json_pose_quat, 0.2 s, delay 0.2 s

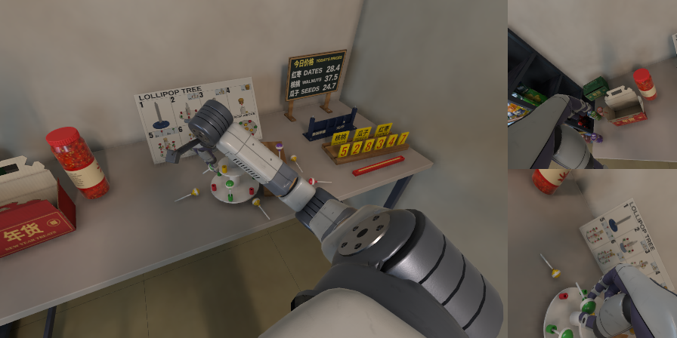R 550 -380 173, -9 -26 -96, 99 -14 -5, 12, tips 17 28 124, 16 63 126, 6 45 63, -10 43 56, -22 42 51. L 623 80 547, 0 0 -100, -100 0 0, 96, tips 15 12 123, 21 -106 124, 4 -106 125, -13 -107 122, -28 -104 102. Base. Head -48 42. Camera 106 -63 631, 50 -56 -66, -75 -66 0
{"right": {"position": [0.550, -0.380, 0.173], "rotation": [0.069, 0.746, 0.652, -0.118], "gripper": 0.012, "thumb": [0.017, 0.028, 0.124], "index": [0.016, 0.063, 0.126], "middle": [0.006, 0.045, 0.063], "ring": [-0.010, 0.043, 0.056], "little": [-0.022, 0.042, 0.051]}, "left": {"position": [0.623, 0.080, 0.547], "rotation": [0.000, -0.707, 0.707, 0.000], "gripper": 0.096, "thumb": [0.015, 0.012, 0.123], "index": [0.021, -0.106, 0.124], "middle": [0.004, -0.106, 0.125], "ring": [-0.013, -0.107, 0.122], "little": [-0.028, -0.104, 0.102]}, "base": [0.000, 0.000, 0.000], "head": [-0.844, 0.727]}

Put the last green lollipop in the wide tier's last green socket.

{"right": {"position": [0.569, -0.399, 0.173], "rotation": [0.068, 0.640, 0.740, -0.195], "gripper": 0.000, "thumb": [0.016, 0.038, 0.122], "index": [0.017, 0.054, 0.123], "ring": [-0.010, 0.043, 0.055]}, "head": [-0.841, 0.727]}
